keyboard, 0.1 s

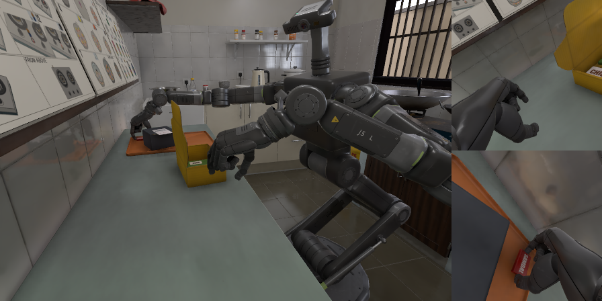R -427 329 1182, -9 97 23, -94 -1 -35, 30, tips 15 15 124, 15 75 125, 6 44 72, -10 40 64, -21 39 58. L -3 225 506, -24 95 21, 97 24 2, 28, tips 14 -17 124, 15 -77 125, 7 -44 74, -10 -41 66, -21 -39 60. Base. Camera 1169, 0 33 95, 100 1 0

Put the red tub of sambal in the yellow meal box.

R> r11 x15 thumb 0 1 0 index 0 -1 0 middle 0 0 -2 ring 0 0 -2
